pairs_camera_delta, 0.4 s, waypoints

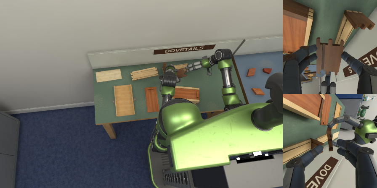R 313 -161 1385, -87 30 39, -41 -2 -91, 32, tips 0 -25 146, 12 24 146, -12 24 146. L 231 -130 1408, 41 3 91, -26 -95 15, 52, tips 0 34 145, 12 -36 146, -12 -36 146. Base. Camera 2256, 3 -36 -93

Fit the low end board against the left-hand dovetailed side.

R: position x=-35 y=+13 z=+13 rotation rx=-0.1 ry=-0.2 rz=-0.5 grip=-10 thumb thumb_x=+0 thumb_y=+8 thumb_z=-2 index index_x=+0 index_y=-5 index_z=-1 middle middle_x=+0 middle_y=-6 middle_z=-1 | L: position x=-1 y=+0 z=+0 rotation rx=+0.0 ry=+0.1 rz=+0.0 grip=-14 thumb thumb_x=+0 thumb_y=-32 thumb_z=-11 index index_x=+0 index_y=+29 index_z=-8 middle middle_x=+0 middle_y=+29 middle_z=-8 | base forward=+0 left=+0 turn_left=+0.0
